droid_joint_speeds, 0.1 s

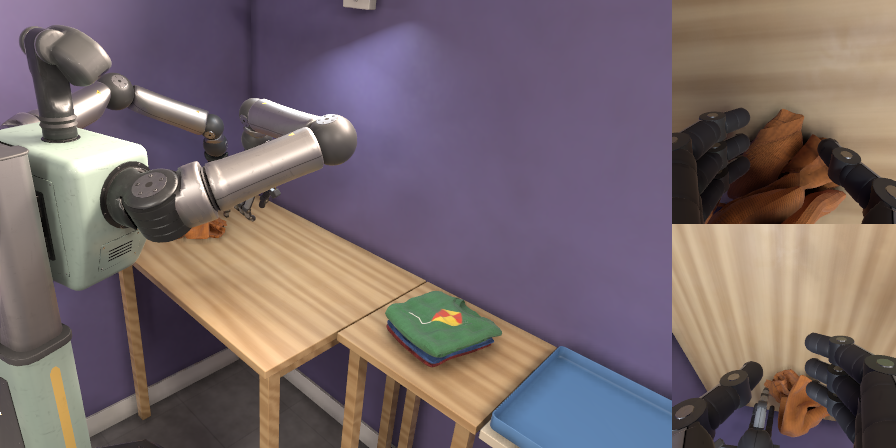R joints 116 44 -102 122 -69 7 3, 510 -122 201, 26 23 -94, -95 23 -20, 35, tips 0 -27 145, 23 26 147, 0 25 147, -23 26 147. L joints 108 10 -134 68 -56 24 -144, 684 150 66, 12 5 -99, -41 -91 -9, 57, tips 0 38 145, 23 -36 147, 0 -37 147, -23 -36 147. Torso joints 674. Base. Camera -549 -923 788, 80 41 -43, 48 -87 6

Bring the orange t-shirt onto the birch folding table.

[0.00, 0.01, 0.00, 0.00, 0.00, 0.00, 0.00, 0.73, 0.000, 0.000, 0.000, 0.000, 0.000, 0.000, 0.000, 0.000, 0.000, 0.000, 0.000, 0.000, -0.15, -0.03, 0.01, -0.18, 0.00, 0.08, 0.09, 0.54, 0.000, 0.000, 0.000, 0.000, 0.000, 0.000, 0.000, 0.000, 0.000, 0.000, 0.000, 0.000, 0.000, 0.000, 0.000, 0.00]
